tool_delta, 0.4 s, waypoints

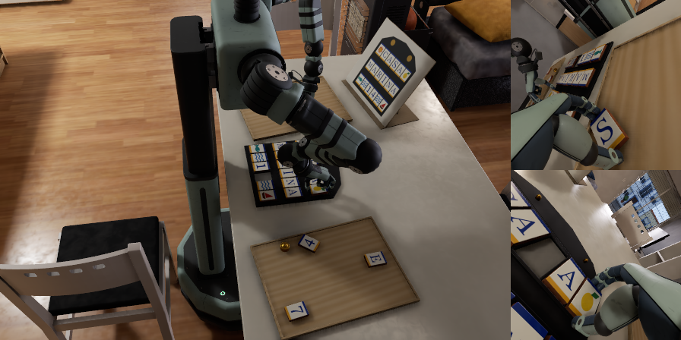R 212 1146 998, 8 99 -6, 99 -7 15, 51, tips 12 8 104, 20 72 106, 5 72 106, -8 36 47. L 171 1147 1344, -2 100 0, 32 1 95, 59, tips 13 -2 105, 20 -75 106, 5 -74 105, -8 -34 55. Base. Camera 1170, 0 73 69, 100 0 0

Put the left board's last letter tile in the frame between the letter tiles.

R499500504507508500485t500504500i500498500m500498500r500500500 L500500500500500500479t500494500i500505500m500505500r500500500 B500500500
